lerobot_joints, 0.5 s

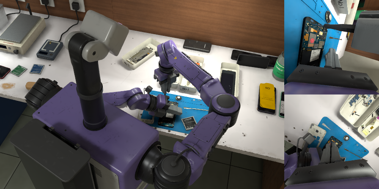R joints 89 8 88 77 56 107 -33, 506 43 92, -1 -1 -100, 93 -37 0, 7. L joints 21 31 127 117 10 49 87, 481 -43 33, 57 -67 -47, 23 -41 88, 0. Torso joints 613. Base. Camera -346 -445 1165, 54 39 -75, 58 -81 0
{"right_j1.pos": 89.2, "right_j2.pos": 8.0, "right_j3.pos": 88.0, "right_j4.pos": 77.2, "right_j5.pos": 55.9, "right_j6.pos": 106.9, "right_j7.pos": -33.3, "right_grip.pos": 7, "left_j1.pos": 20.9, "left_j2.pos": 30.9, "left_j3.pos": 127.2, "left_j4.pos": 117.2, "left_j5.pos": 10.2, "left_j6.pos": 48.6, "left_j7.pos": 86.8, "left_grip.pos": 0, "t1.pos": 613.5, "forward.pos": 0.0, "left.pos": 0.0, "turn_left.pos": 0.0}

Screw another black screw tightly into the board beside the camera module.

{"right_j1.pos": 82.2, "right_j2.pos": 7.8, "right_j3.pos": 96.5, "right_j4.pos": 77.2, "right_j5.pos": 43.5, "right_j6.pos": 114.7, "right_j7.pos": 36.5, "right_grip.pos": 0, "left_j1.pos": 20.9, "left_j2.pos": 30.9, "left_j3.pos": 127.2, "left_j4.pos": 117.1, "left_j5.pos": 10.2, "left_j6.pos": 48.5, "left_j7.pos": 86.8, "left_grip.pos": 0, "t1.pos": 613.8, "forward.pos": 0.0, "left.pos": 0.0, "turn_left.pos": 0.0}
